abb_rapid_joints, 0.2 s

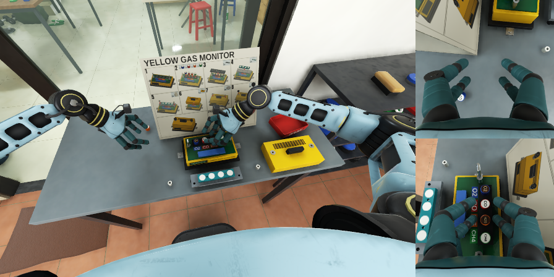R joints 59 55 -73 107 102 -56 40, 444 -83 73, 0 67 -74, 100 0 0, 29, tips 19 -22 131, 19 22 131, -19 23 131, -19 -22 131. L joints 73 58 -83 98 -74 63 -143, 489 162 78, 3 -53 -85, -100 -7 1, 54, tips 19 35 131, 19 -35 131, -19 -35 131, -19 35 131. Torso joints 683. Base. Head -11 56. Camera 123 -13 550, 55 -11 -83, -19 -98 0
T_ROB_R: MoveAbsJ [58.8,55.4,-72.9,107.4,101.9,-56.2,39.5], vmax, fine, tool0;
T_ROB_R: g_MoveTo 28.5;
T_ROB_R: Set_thumb [18.7,-22.5,131.1];
T_ROB_R: Set_index [18.6,22.2,131.3];
T_ROB_R: Set_middle [-18.6,22.5,131.3];
T_ROB_R: Set_ring [-18.6,-22.4,131.1];
T_ROB_L: MoveAbsJ [72.8,57.8,-83.0,98.2,-74.5,62.9,-143.1], vmax, fine, tool0;
T_ROB_L: g_MoveTo 54.3;
T_ROB_L: Set_thumb [18.7,35.5,131.3];
T_ROB_L: Set_index [18.6,-35.0,130.8];
T_ROB_L: Set_middle [-18.6,-34.9,130.8];
T_ROB_L: Set_ring [-18.6,35.3,130.9];
Set_torso [682.5];
Set_base [0.0,0.0,0.0];
Set_head [-10.9,56.0];

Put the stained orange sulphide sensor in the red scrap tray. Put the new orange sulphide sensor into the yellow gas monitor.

T_ROB_R: MoveAbsJ [58.8,55.4,-73.0,107.4,101.9,-56.1,39.5], vmax, fine, tool0;
T_ROB_R: Set_index [18.6,22.3,131.3];
T_ROB_R: Set_middle [-18.6,22.6,131.2];
T_ROB_R: Set_ring [-18.6,-22.4,131.0];
T_ROB_L: MoveAbsJ [71.2,48.6,-81.2,79.3,-66.3,62.0,-155.5], vmax, fine, tool0;
T_ROB_L: Set_index [18.6,-34.9,130.8];
T_ROB_L: Set_middle [-18.6,-35.2,130.9];
T_ROB_L: Set_ring [-18.6,35.8,131.0];
Set_base [0.1,-0.1,0.0];
